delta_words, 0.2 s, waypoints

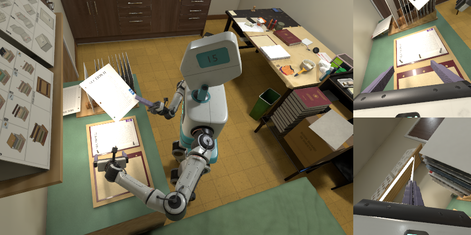R -141 923 805, -84 -55 1, -52 79 33, 2. L -250 1029 465, -29 71 64, 95 16 26, 128. Base. Camera 1151, 9 80 59, 99 -12 0

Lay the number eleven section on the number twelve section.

R left 9 down 30 near 15 tipaway 2 ccw 11 tipright 5 close 1 L right 0 tipaway 0 B500500500
